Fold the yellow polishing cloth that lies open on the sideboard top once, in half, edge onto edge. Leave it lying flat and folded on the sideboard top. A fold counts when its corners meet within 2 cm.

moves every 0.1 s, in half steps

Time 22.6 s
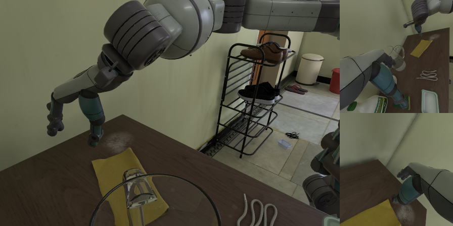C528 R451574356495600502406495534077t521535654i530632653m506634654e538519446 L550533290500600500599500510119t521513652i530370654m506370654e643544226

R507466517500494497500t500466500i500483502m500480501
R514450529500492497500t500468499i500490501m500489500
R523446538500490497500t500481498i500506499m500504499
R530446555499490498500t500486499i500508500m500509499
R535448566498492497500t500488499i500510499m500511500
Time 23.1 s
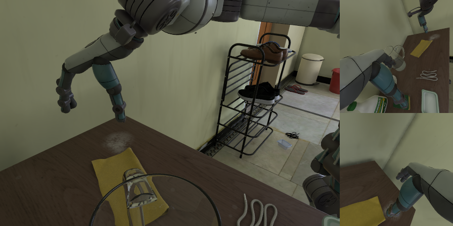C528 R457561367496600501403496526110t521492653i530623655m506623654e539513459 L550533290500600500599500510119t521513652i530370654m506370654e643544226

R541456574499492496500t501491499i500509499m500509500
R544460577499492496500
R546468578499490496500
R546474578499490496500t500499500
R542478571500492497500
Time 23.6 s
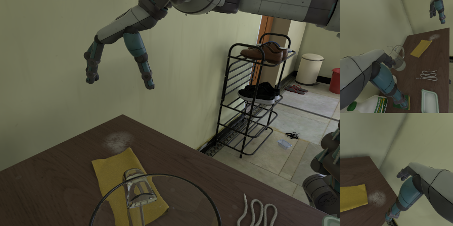C528 R469552386498600500402498518119t522486652i530630653m506630654e545509484 L550533290500600500599500510119t521513652i530370654m506370654e643544226

R536484560502492496500
R527490544501492494500
R519492533499492496500
R510496517
hold
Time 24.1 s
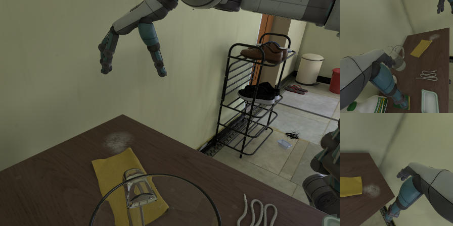C528 R474549396500600500401500512119t522486652i530630653m506630654e550508497 L550533290500600500599500510119t521513652i530370654m506370654e643544226

R500502500
hold
hold
hold
hold
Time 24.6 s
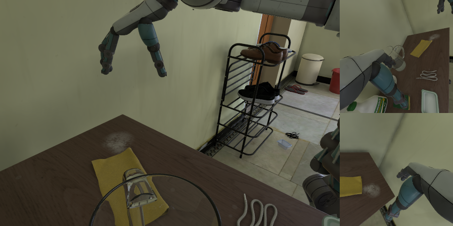C528 R474549396500600500401500512119t522486652i530630653m506630654e550508497 L550533290500600500599500510119t521513652i530370654m506370654e643544226

hold
hold
hold
hold
hold
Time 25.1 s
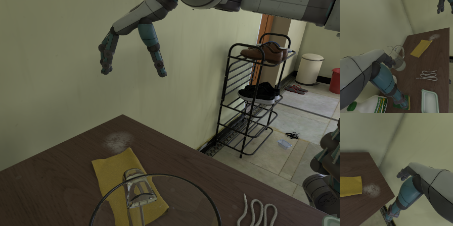C528 R474549396500600500401500512119t522486652i530630653m506630654e550508497 L550533290500600500599500510119t521513652i530370654m506370654e643544226

done
